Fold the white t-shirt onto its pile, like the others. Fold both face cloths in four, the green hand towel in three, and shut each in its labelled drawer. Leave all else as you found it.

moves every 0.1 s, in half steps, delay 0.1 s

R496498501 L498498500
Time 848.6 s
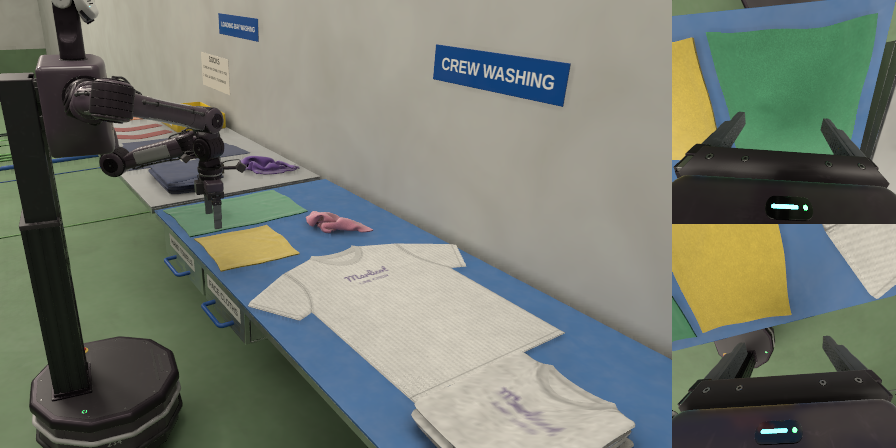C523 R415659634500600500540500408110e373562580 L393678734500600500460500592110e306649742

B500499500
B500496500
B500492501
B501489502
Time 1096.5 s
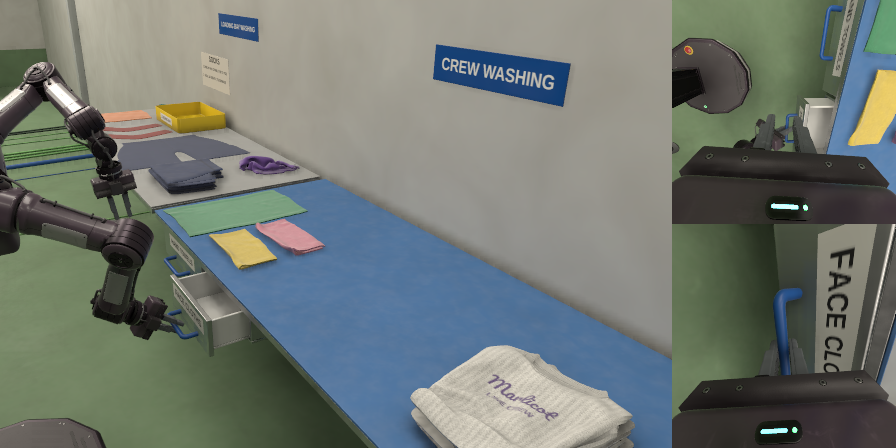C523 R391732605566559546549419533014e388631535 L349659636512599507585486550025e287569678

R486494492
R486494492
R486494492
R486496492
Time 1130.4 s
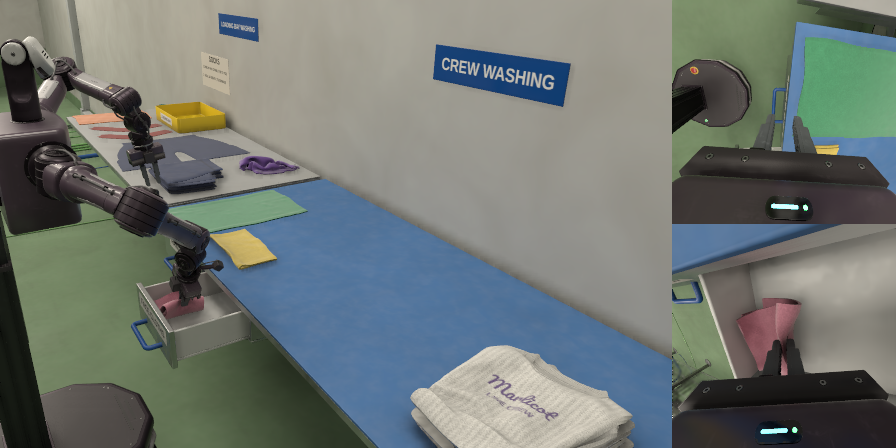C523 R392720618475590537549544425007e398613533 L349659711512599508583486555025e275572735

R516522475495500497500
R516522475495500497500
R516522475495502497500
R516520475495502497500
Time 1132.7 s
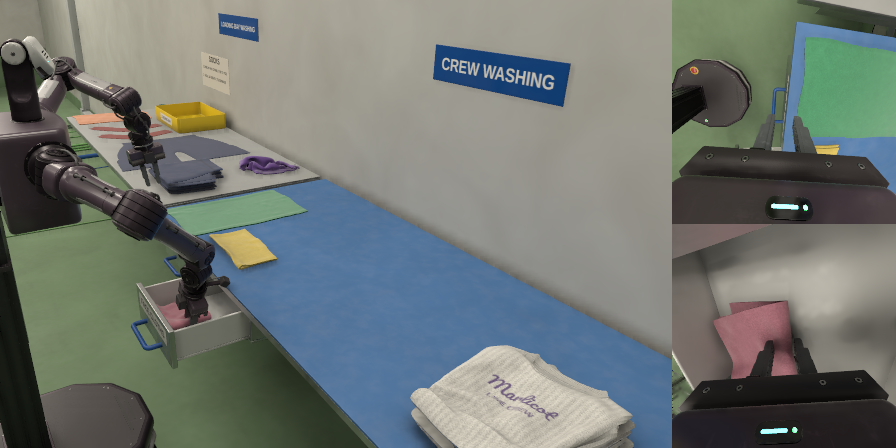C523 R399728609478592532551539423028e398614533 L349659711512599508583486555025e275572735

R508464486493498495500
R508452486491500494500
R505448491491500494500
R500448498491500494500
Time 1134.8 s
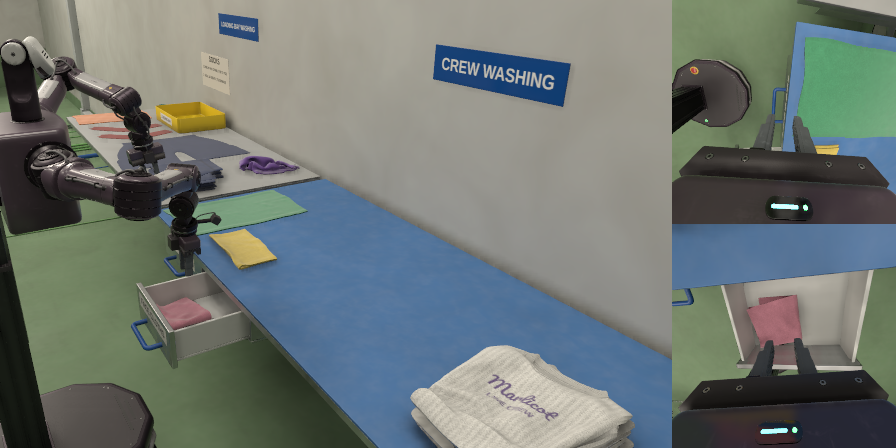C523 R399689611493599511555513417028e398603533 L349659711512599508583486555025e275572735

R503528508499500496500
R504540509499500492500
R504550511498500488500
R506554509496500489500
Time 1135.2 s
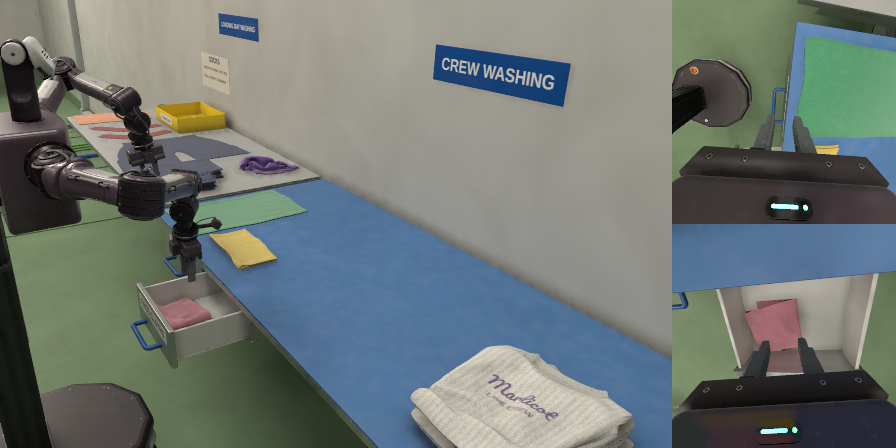C523 R399695613496599510555511417042e400604536 L349659711512599508583486555025e275572735

R505554507496500489500
R505554507498500488500e518512533
R505554505498500490500e516514532
R505554505499500492500e515518528
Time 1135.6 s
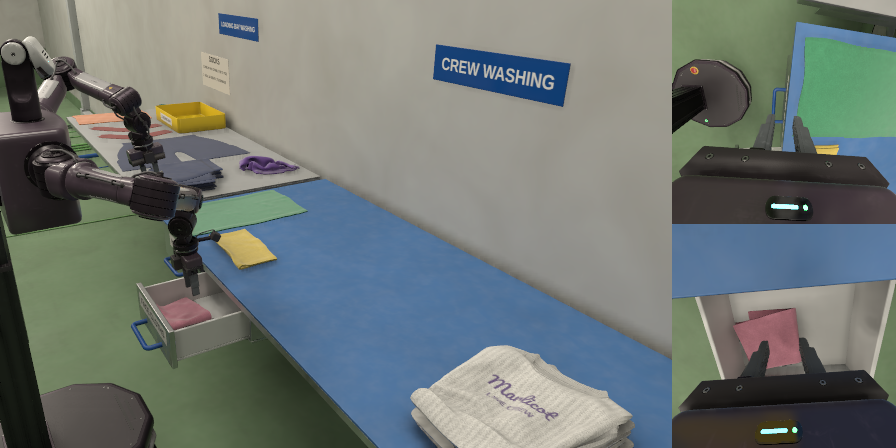C523 R401707615504600507556503417042e404607543 L349659711512599508583486555025e275572735

R501554504e511520527
R500554502e508520523
R500552502
R500540502502500498500
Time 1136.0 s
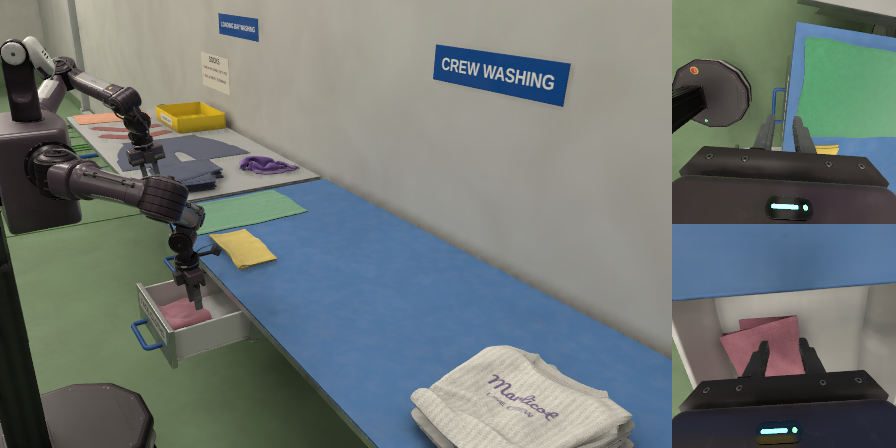C523 R402720616508600506556501417042e407611549 L349659711512599508583486555025e275572735

R500528500
R498514498
hold
hold
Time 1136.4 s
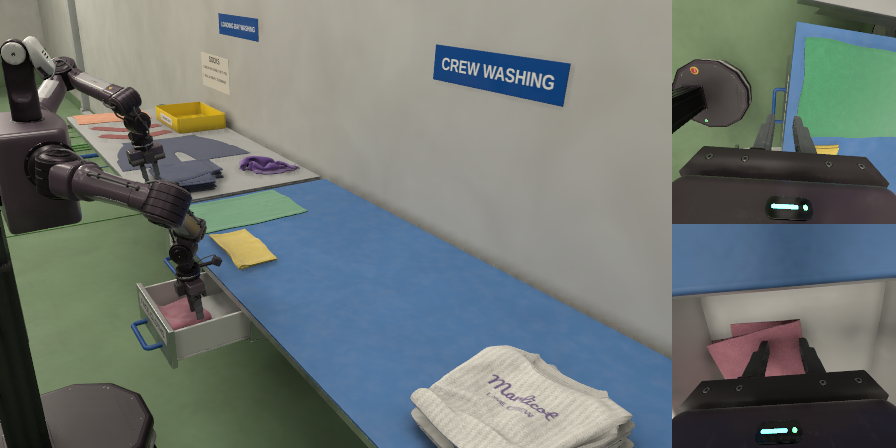C523 R402727616508599507556501417042e407614551 L349659711512599508583486555025e275572735

hold
R498500500
R498502500
R500504500
R500504500
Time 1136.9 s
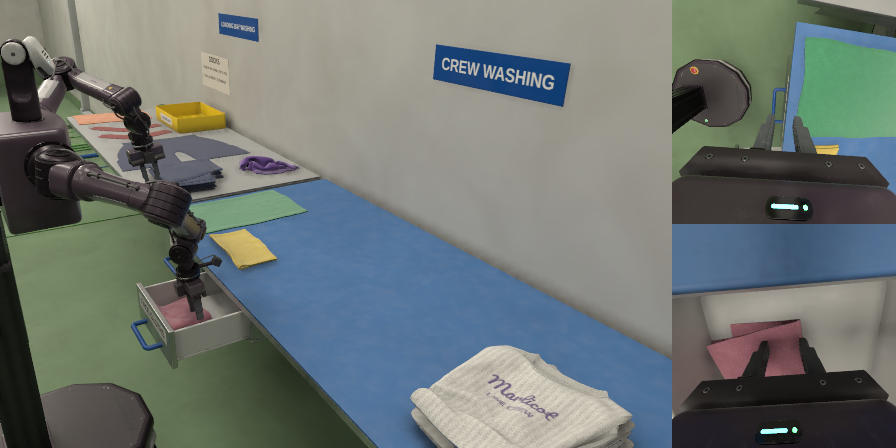C523 R402727616508599507556501417042e407615551 L349659711512599508583486555025e275572735

hold
R500502498
R500504498
R498504500
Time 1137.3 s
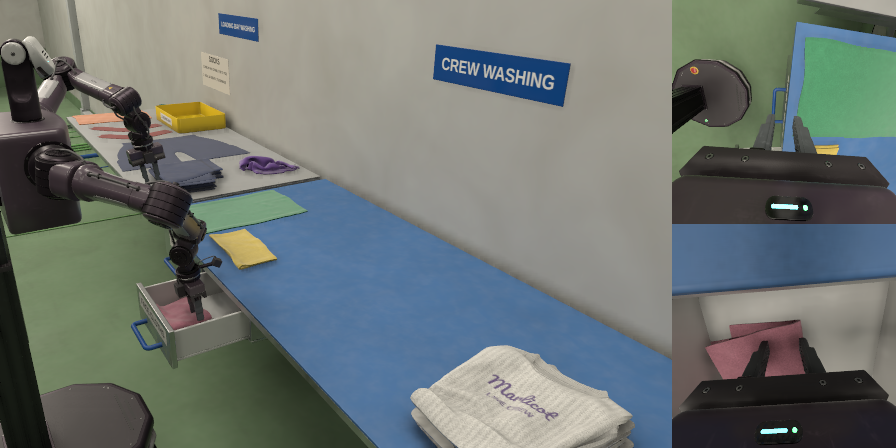C523 R402728616508599507556501417042e407615551 L349659711512599508583486555025e275572735

hold
hold
R500502498
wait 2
R500504500
hold
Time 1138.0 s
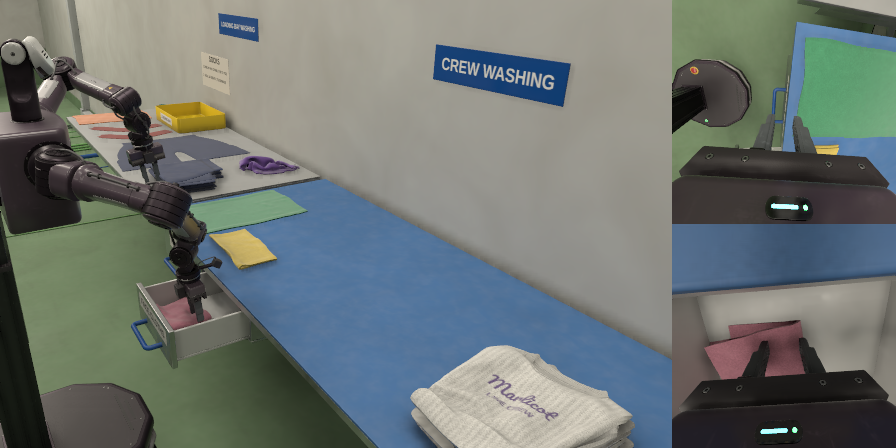C523 R402729616508599507556501417042e407615552 L349659711512599508583486555025e275572735

hold
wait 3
R500504498498500500490
R500504498498500500490
R498502500500500498490
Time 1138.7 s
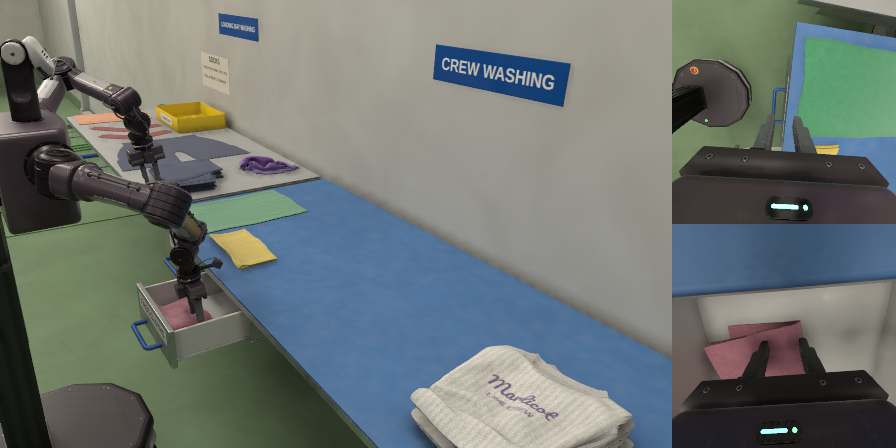C523 R402729616508599506556501417042e407615552 L349659711512599508583486555025e275572735

R498502498500500498490
R500504498500500500490
R500504498500500500490
R500504498500500500490
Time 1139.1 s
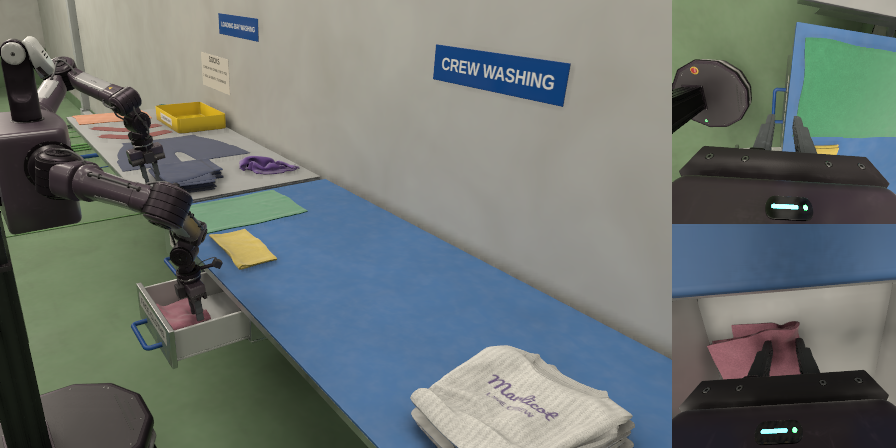C523 R402729616508599507556501417031e407616552 L349659711512599508583486555025e275572735

R497504496498500500490
R499504496498500500490
R499504496500500498490
R497504496500500498490
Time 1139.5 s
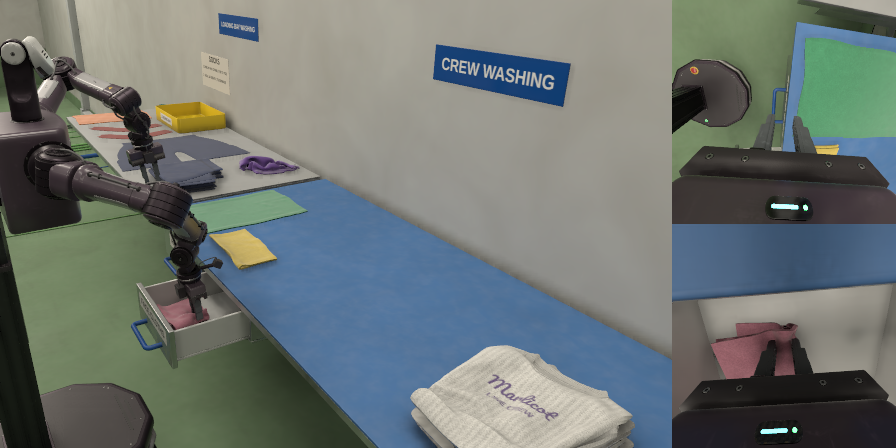C523 R403729617508599507556501417016e407616552 L349659711512599508583486555025e275572735

R497504496498500500492
R497504496498500500492
R497504496498500500492
hold
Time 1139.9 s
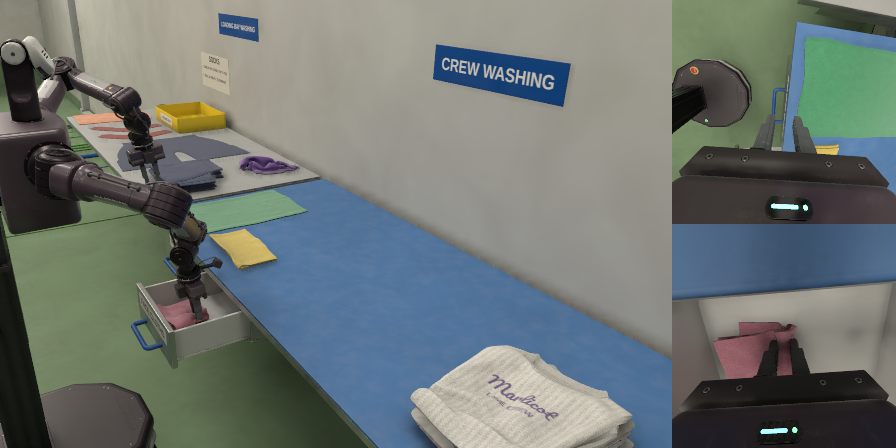C523 R402729617508599507556501417013e407616552 L349659711512599508583486555025e275572735

R499504496500500500493
R499506496500500500493
R499504496500500500493
hold
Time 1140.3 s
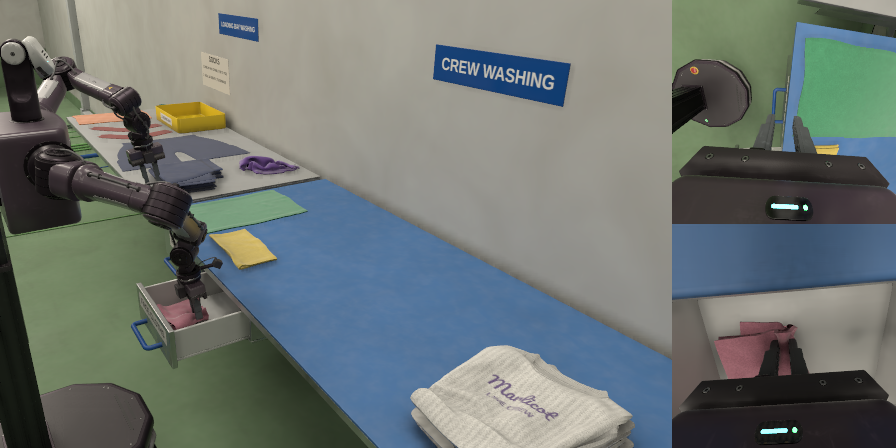C523 R402729617508599507556501417012e407616552 L349659711512599508583486555025e275572735

hold
R497506496
hold
R499504496
R499504496498500500500
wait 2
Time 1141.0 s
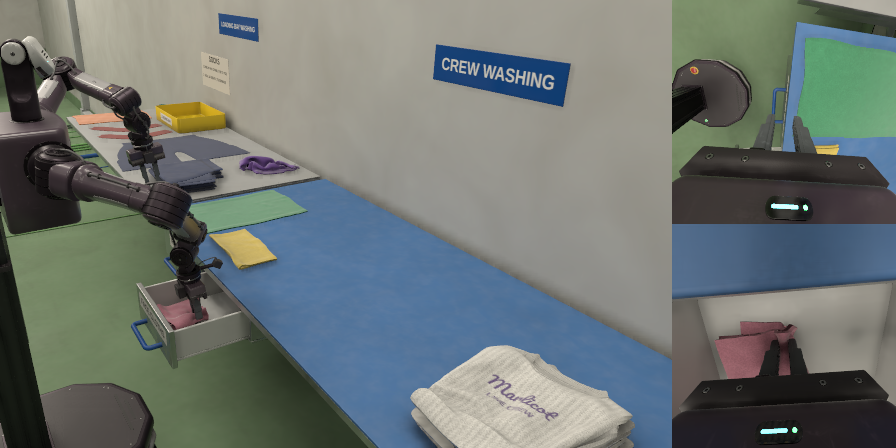C523 R402729617508599507556501417012e407616552 L349659711512599508583486555025e275572735

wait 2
R499498494500500500500
R501492494500500502500
R501484494503500504500
R501478492505500503500
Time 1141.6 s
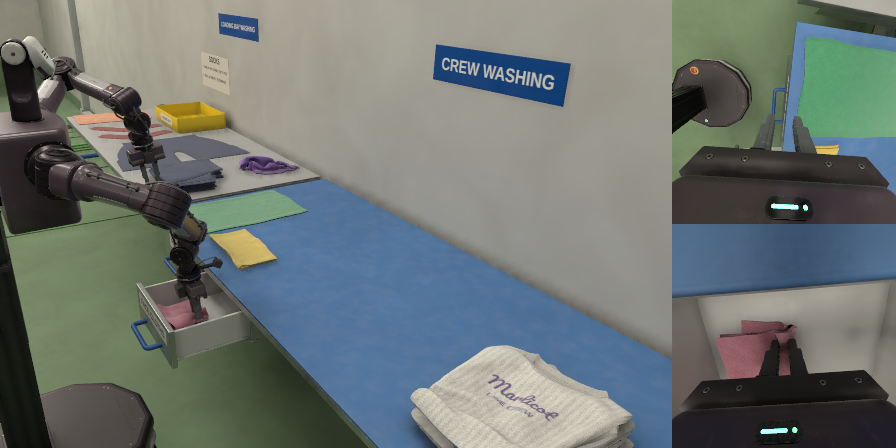C523 R403728616507600507556502417012e407615550 L349659711512599508583486555025e275572735

R503476491505500503500
R503476493503500504500
R501480494503500504500
R501486496503502504500
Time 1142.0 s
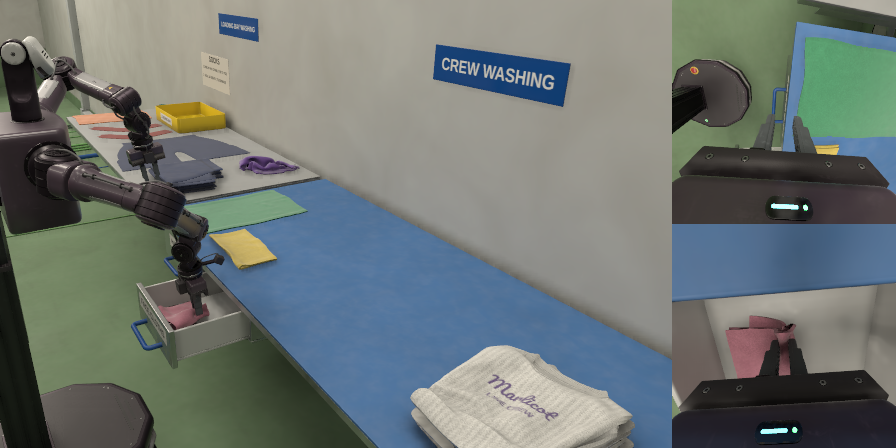C523 R403723614505599509556505417012e405613545 L349659711512599508583486555025e275572735

R500492498
hold
hold
R496486501500500500500
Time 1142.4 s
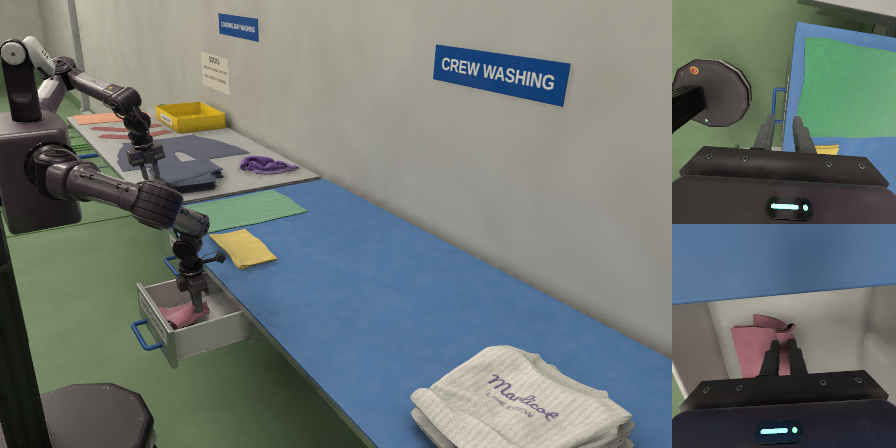C523 R404722614503599510555507417012e404612544 L349659711512599508583486555025e275572735

R496472503
R496460503498500500500
R494452501496500501500
R494448501496500503500
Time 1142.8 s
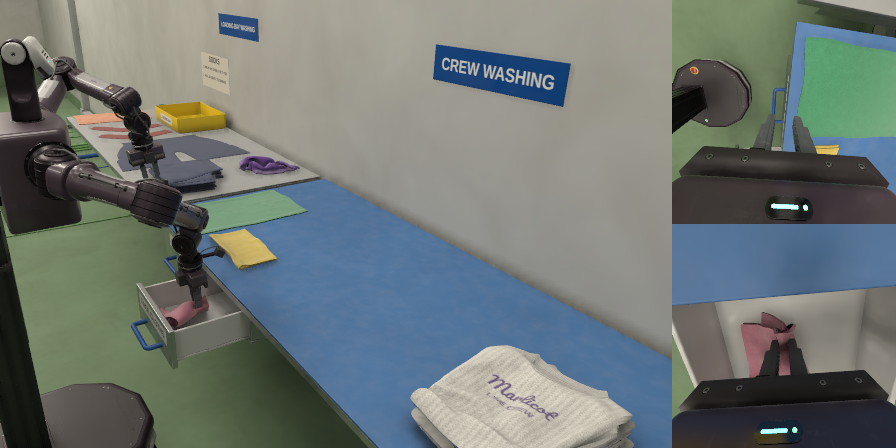C523 R403715614503600509555505417012e404610543 L349659711512599508583486555025e275572735

R494448501496500503500e503476506
R496448501496500501500
R496448499496500501500
R495448497496498503500
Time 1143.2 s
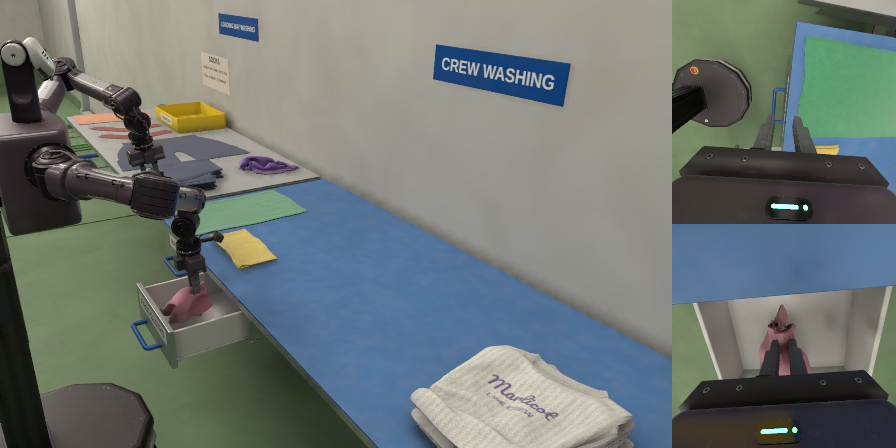C523 R403705614503600506555504417012e404606542 L349659711512599508583486555025e275572735

R495448497496498503500
R495448497496500501500
R498448498496500501500
R496448499494498503500e503470508
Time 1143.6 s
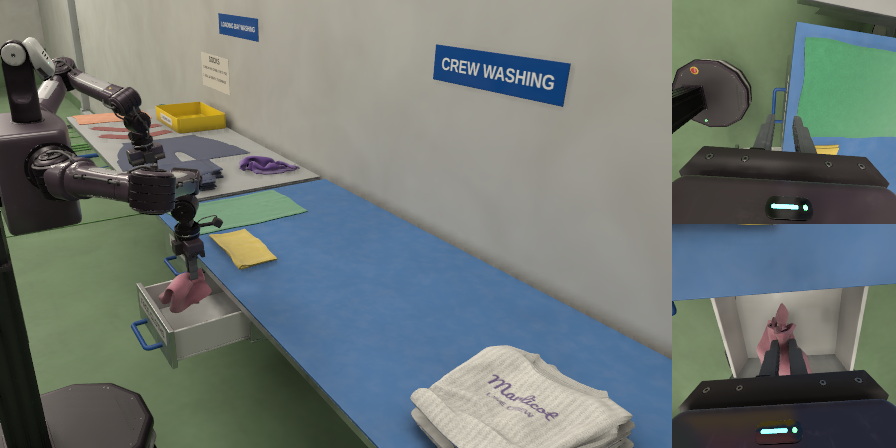C523 R402693614502600504556502417012e403602541 L349659711512599508583486555025e275572735

R495450497e500460512
R496460499
R495472497498500500500
R498486498
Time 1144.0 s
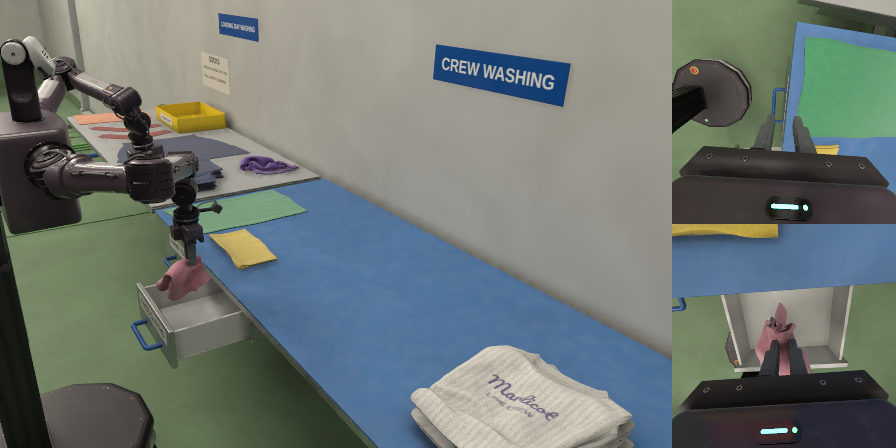C523 R402683614500600502557501418012e403596541 L349659711512599508583486555025e275572735

hold
hold
R498498498
hold
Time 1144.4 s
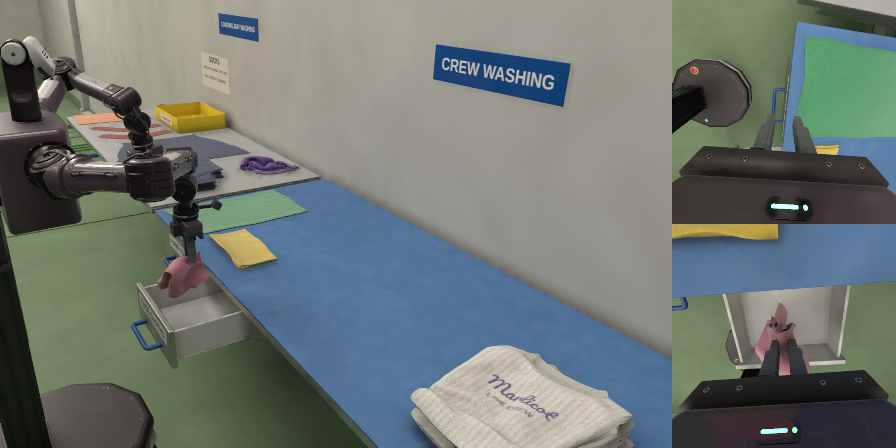C523 R402681614500600501557501418012e403596542 L349659711512599508583486555025e275572735

hold
hold
R498498500498498500500
hold
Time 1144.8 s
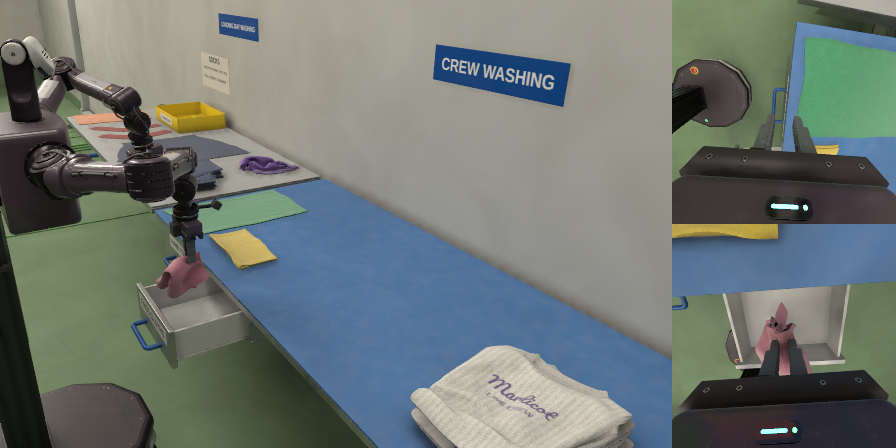C523 R401681613500600501557501418012e403595542 L349659711512599508583486555025e275572735

R498500498
hold
hold
hold
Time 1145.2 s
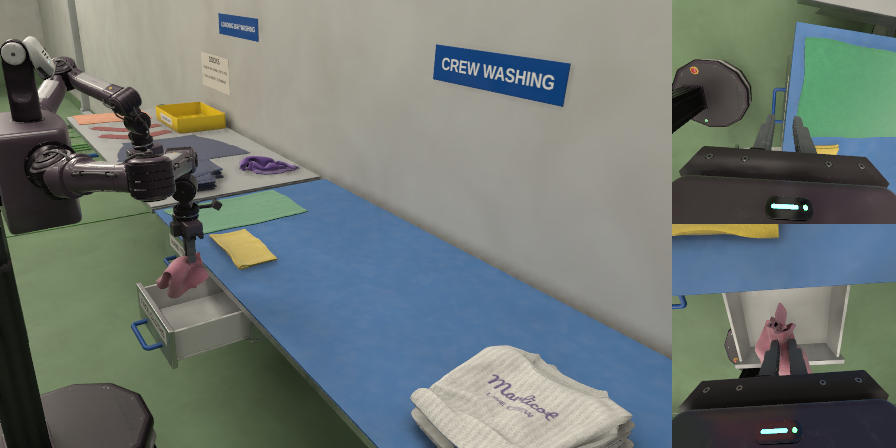C523 R401681613500600500557500418012e403595542 L349659711512599508583486555025e275572735

hold
hold
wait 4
R495508507502500500500
R490518514507500503500
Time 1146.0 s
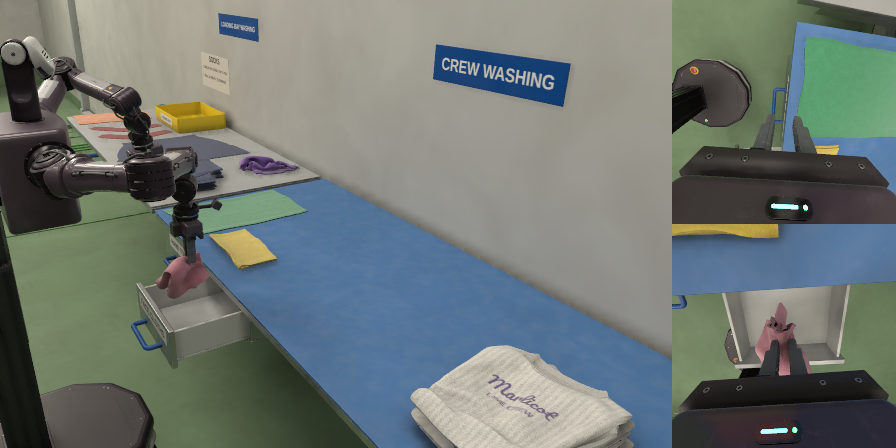C523 R401681614500600500557500418012e403595542 L349659711512599508583486555025e275572735

R487528519509500505500e503506506
R488536522511500504500
R489540520511500506500
R490542514512500508500
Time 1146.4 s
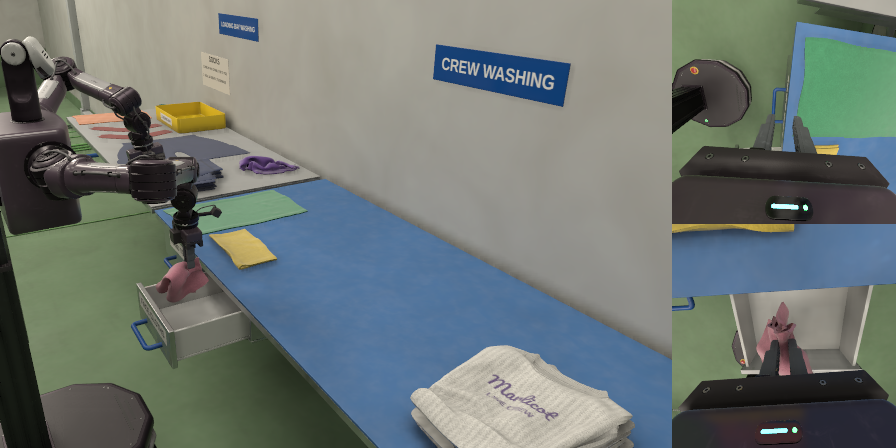C523 R399690619496600508557509418012e404598543 L349659711512599508583486555025e275572735

R493542507514500508500
R496542503513500506500
R500544502513500506500
R500544502513500506500
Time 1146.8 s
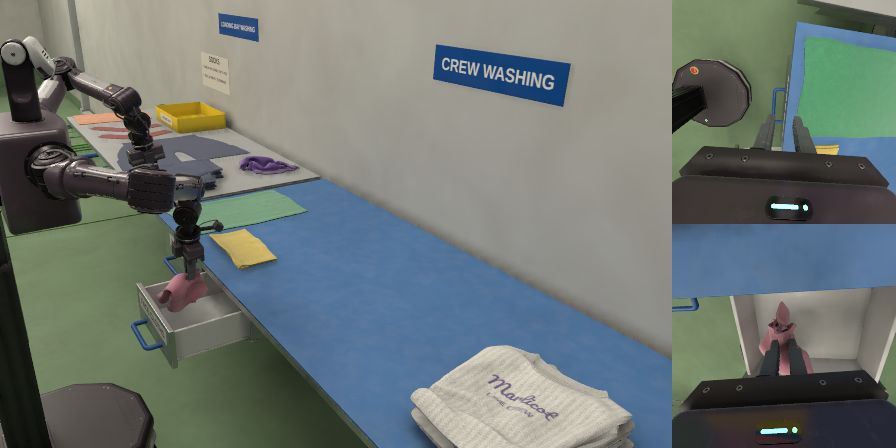C523 R398699620491598515557518419012e403602541 L349659711512599508583486555025e275572735

R500540500513500506500
R503536493514500508500
R509534484514500508500
R514532477514500508500
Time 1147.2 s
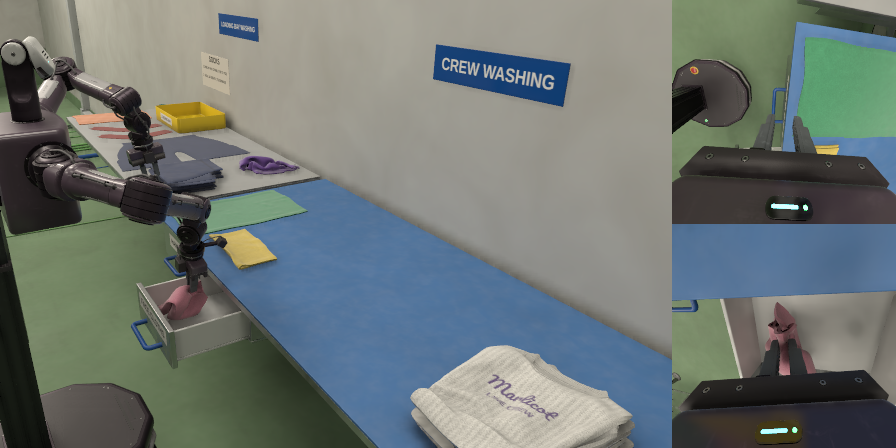C523 R399708619486596525556528422012e401607537 L349659711512599508583486555025e275572735

R516530473512500508500
R517528471509500506500
R517528473509500506500
R516526475509502506500
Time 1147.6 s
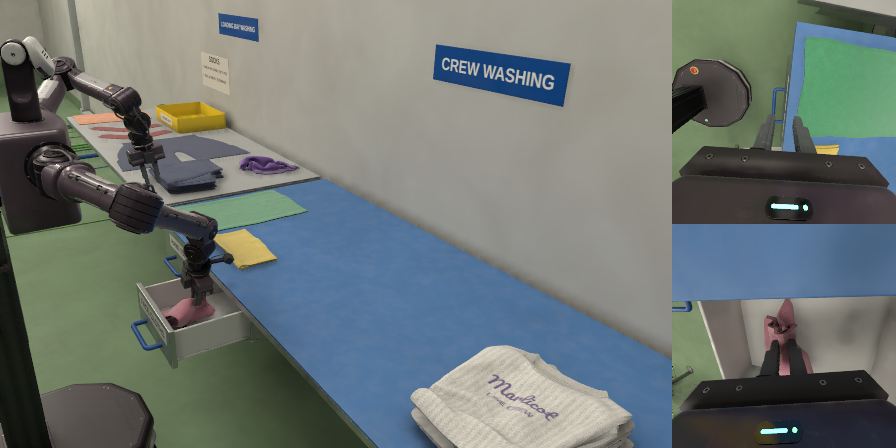C523 R404715613481593532554537424012e397609531 L349659711512599508583486555025e275572735

R515518479507502503500
R507512484504500501500
R503506491502500502500
hold
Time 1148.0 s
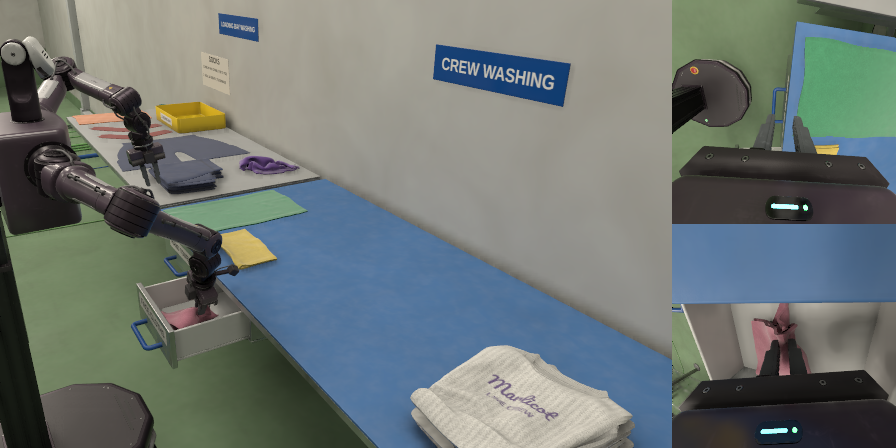C523 R406719609479591536553541426012e395610529 L349659711512599508583486555025e275572735

hold
hold
R498498500500500500533
hold
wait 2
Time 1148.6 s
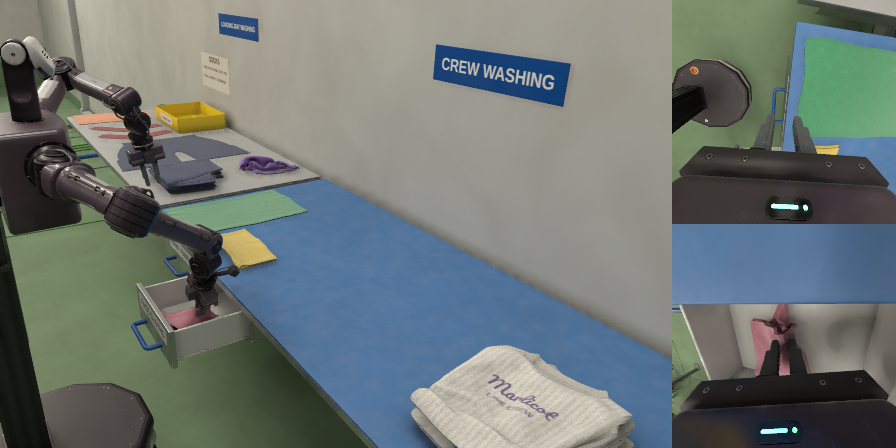C523 R407720609479591536553541426017e395611529 L349659711512599508583486555025e275572735

hold
R498498500
hold
hold
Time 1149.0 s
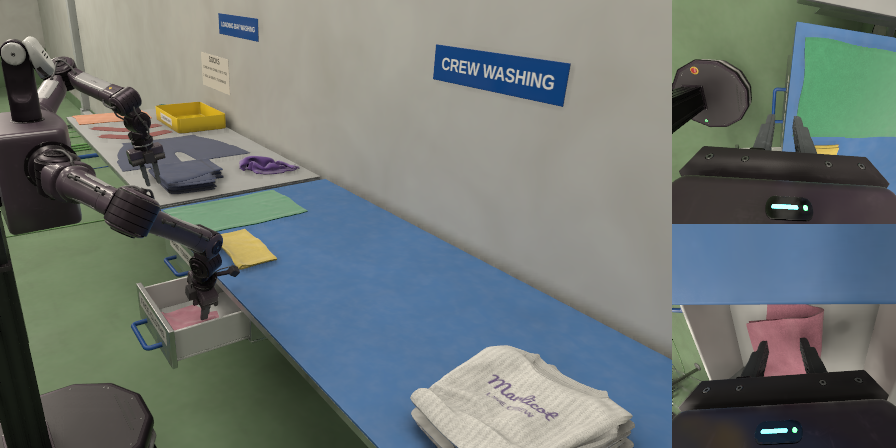C523 R407719609479591536553542426045e395611529 L349659711512599508583486555025e275572735

hold
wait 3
R499490496
R506478489
R510462486498500498500
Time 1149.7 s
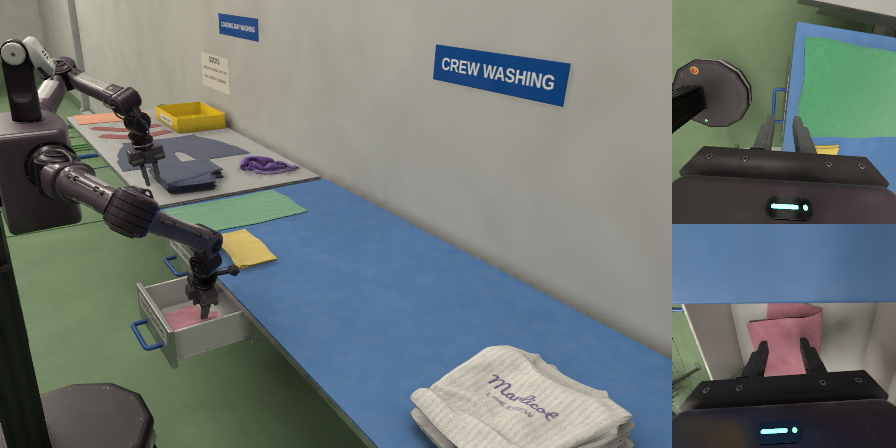C523 R407718608479591536553542426045e395610529 L349659711512599508583486555025e275572735

R510450488495500497500
R505442493491502494500
R496440501486502490500
R492440510481500487500
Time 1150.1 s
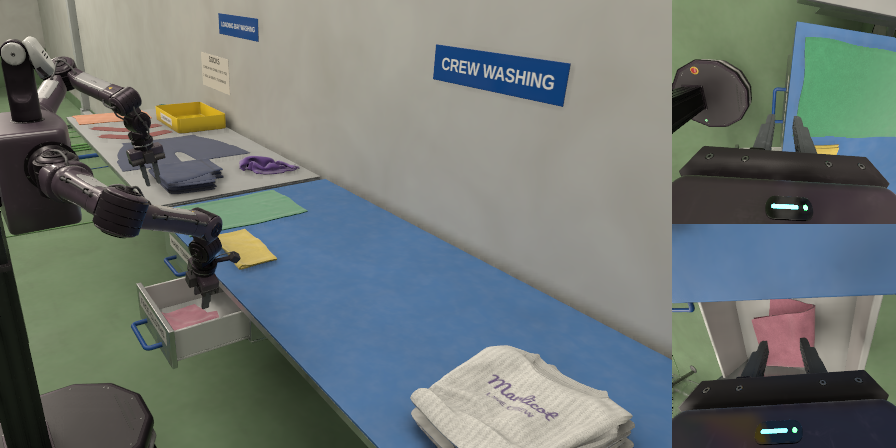C523 R409707606483593531553536423045e391608524 L349659711512599508583486555025e275572735

R490440514479500485500
R487442519479500487500
R483446521481500487500
R483450527481500487500
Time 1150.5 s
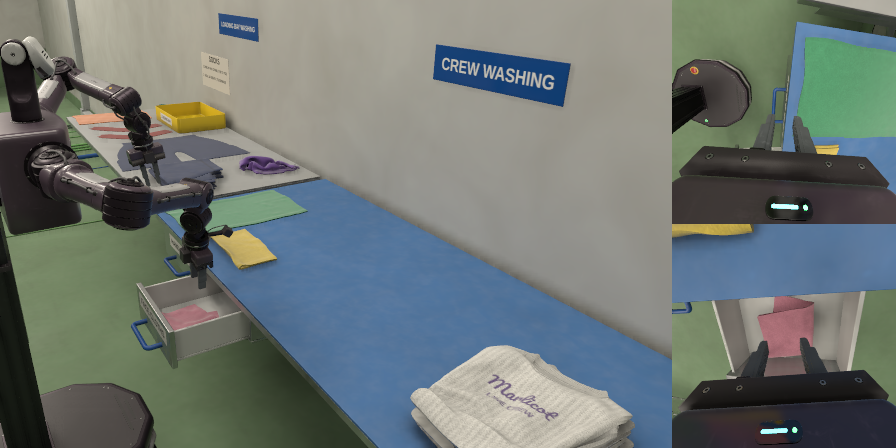C523 R406693610494599515556516419045e396605530 L349659711512599508583486555025e275572735

R481454532481500487500e545466569
R481460532484500489500e539462572
R484472527486500492500e531464560
R489482516e516474542
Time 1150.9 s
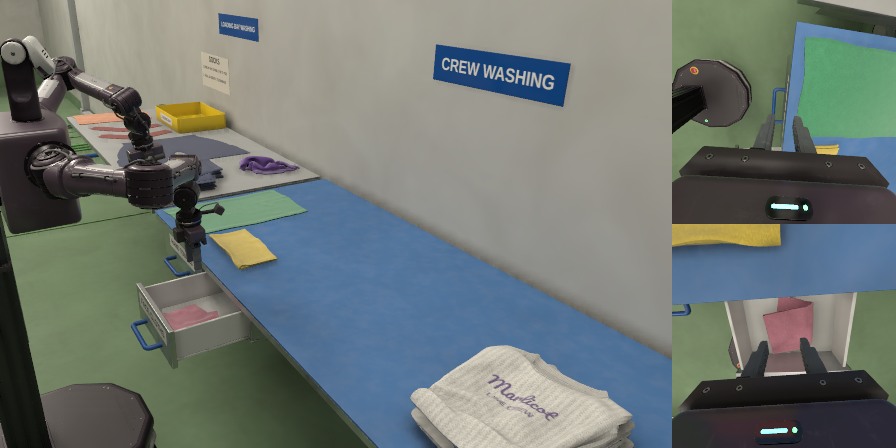C523 R403685616502600504557502418045e403599540 L349659711511599508583486555025e275572735

R495492505498500498500
hold
hold
hold
